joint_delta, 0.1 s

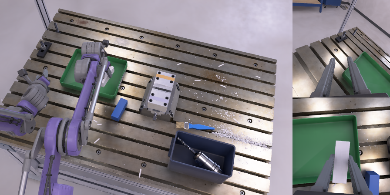R joints -12 74 108 -7 72 -157, 752 -34 88, 26 -5 -97, -17 -98 0, 33. L joints -8 49 155 135 -46 89, 631 204 148, 72 41 -56, 67 -61 43, 32. Torso joints 328. Camera 81 -365 1168, 49 10 -87, 27 -96 4

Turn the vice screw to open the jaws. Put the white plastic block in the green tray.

R500512504500500500467 L499501500499499501500
